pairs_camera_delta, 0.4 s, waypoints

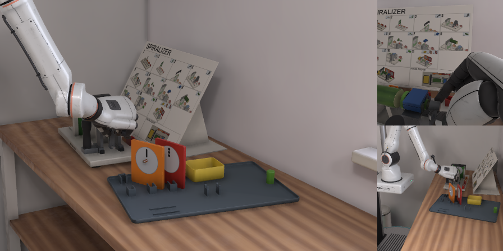R -220 14 1791, -14 53 84, 89 -31 34, 4, tips 21 49 176, 22 84 178, 10 64 89, -15 61 79, -31 59 72. Base. Camera 1450, 2 -96 -29

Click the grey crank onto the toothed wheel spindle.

position x=+0 y=+0 z=+0 grip=+4 thumb thumb_x=+0 thumb_y=-3 thumb_z=+0 index index_x=+0 index_y=+2 index_z=+0 middle middle_x=+0 middle_y=+0 middle_z=+0 ring ring_x=+0 ring_y=+0 ring_z=+0 little little_x=+1 little_y=+0 little_z=+0 | base forward=+0 left=+0 turn_left=+0.0
